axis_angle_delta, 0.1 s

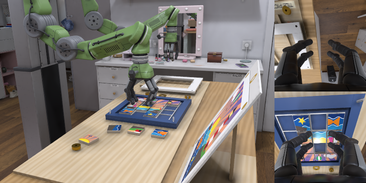R 530 -205 64, 1 0 -100, -100 2 -1, 42, tips 18 -29 147, 18 29 147, -18 30 147, -18 -29 146. L 486 426 123, 0 0 -100, 10 100 0, 39, tips 18 27 147, 18 -28 146, -18 -28 146, -18 28 147. Base. Camera 884 -1132 400, -36 89 -29, 93 36 -3

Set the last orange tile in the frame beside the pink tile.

right position: -1.2 -4.2 1.4; rotation: 0.04 0.20 -0.98 2.4; gripper: 4.4; thumb: 0.0 -0.1 0.0; index: 0.0 0.1 0.0; middle: 0.0 0.1 0.0; ring: 0.0 -0.1 0.0
left position: 0.0 0.0 0.0; thumb: 0.0 0.1 0.0; index: 0.0 0.0 0.0; middle: 0.0 0.0 0.0; ring: 0.0 0.0 0.0
base: 0.0 0.0 0.0
